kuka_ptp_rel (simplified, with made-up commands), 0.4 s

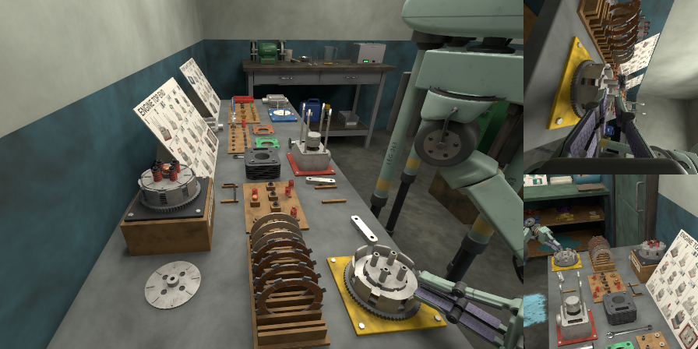R joints -96 48 67 108 -134 -105 -26, 538 112 82, -4 -97 -24, -2 -24 97, 12. Torso joints 596. Base. Camera 903 116 431, -58 -64 -51, -75 67 1

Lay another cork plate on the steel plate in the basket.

PTP_REL {A1 1.08, A2 2.22, A3 -2.01, A4 -2.18, A5 -1.65, A6 -1.14, A7 -0.21}
